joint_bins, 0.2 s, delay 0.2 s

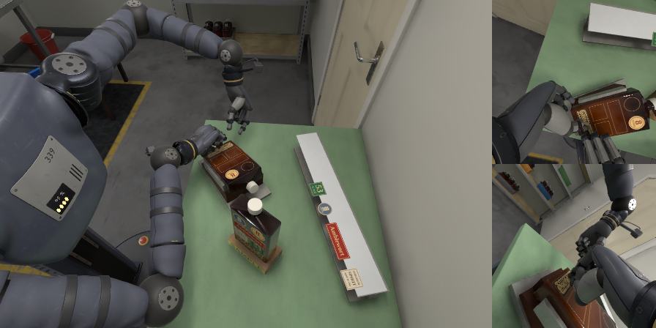R joints 49 -8 -89 100 0 -58 35, 360 297 91, 45 31 -84, 22 87 44, 0, tips 21 44 81, 17 47 124, 6 44 75, -10 40 66, -22 39 60. L joints 68 88 -78 108 -75 68 -110, 409 350 120, -28 -75 -59, -53 -39 75, 23, tips 15 -23 125, 14 -79 125, 6 -43 74, -10 -40 65, -22 -39 59. Torso joints 690. Camera 508 -240 726, -7 59 -80, 100 8 -3

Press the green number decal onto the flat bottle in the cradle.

124 132 125 134 123 126 130 0 128 128 128 128 128 128 128 128 128 128 128 128 128 128 128 157 115 103 126 123 126 167 50 128 128 128 128 128 128 128 128 128 128 128 128 128 128 128 127
